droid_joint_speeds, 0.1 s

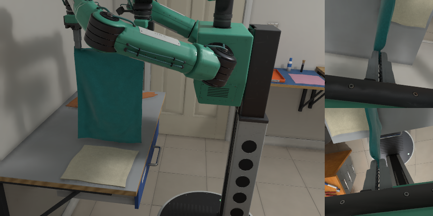R joints 111 1 -75 102 114 -100 106, 363 116 1249, 0 -1 -100, 1 -100 1, 3. L joints 110 26 -87 82 106 -104 -122, 625 113 1250, 0 0 -100, 0 100 0, 3. Torso joints 679. Base. Camera 155 1264 1523, 9 -91 -41, -99 -12 4

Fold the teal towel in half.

[-0.19, 0.39, -0.14, 0.54, -0.08, 0.01, 0.10, 0.95, -0.24, -0.25, 0.03, 0.01, -0.10, 0.30, 0.24, 0.95, 0.002, 0.000, 0.000, 0.00]
